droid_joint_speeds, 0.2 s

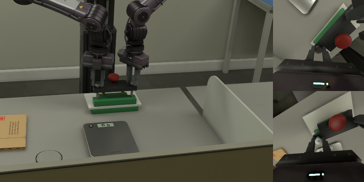R joints 55 30 -84 91 -77 -30 166, 408 -97 127, 0 0 -100, 34 94 0, 23. L joints 86 11 -127 91 -52 -5 -65, 408 43 126, 0 0 -100, -82 -58 0, 25. Torso joints 871. Base. Camera 1964 -408 917, -85 26 -46, 26 96 7

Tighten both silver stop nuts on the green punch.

[0.00, 0.00, 0.00, 0.00, 0.00, 0.00, 0.00, 1.00, 0.00, -0.01, 0.00, 0.00, 0.00, 0.01, -0.02, 1.00, 0.000, 0.000, 0.000, 0.00]
